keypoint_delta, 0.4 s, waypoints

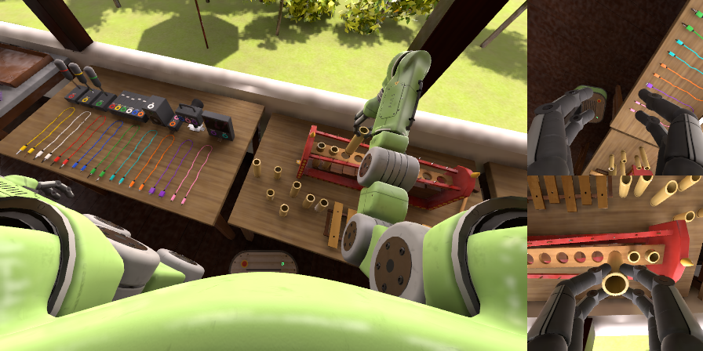R 386 577 484, -1 100 -2, -95 0 31, 11, tips 19 -12 146, 18 14 146, -18 15 146, -18 -14 146. L -599 536 163, 0 100 0, -15 0 99, 64, tips 18 40 147, 18 -39 146, -18 -39 146, -18 40 146. Base. Head 0 63. Camera 922, 0 89 45, 100 0 0

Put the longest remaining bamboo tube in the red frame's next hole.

R501608506491501505512501498t499522488i502469483m502468483r502531484 L499499499500501504502501495t500500500i500500500m500500500r500500500 B500500500
